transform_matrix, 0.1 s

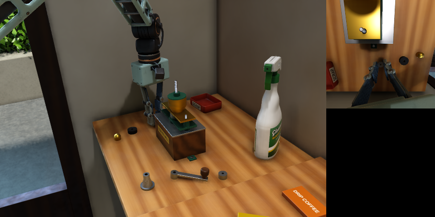R 537 204 26, -1 -1 -100, -99 -16 1, 19. Base. Camera 195 -597 466, 38 82 -43, 89 -45 -7
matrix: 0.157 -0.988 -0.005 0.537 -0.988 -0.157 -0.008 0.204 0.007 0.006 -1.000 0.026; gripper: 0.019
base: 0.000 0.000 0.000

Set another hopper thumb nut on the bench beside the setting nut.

matrix: 0.160 -0.987 -0.004 0.537 -0.987 -0.160 -0.008 0.204 0.007 0.005 -1.000 0.022; gripper: 0.009
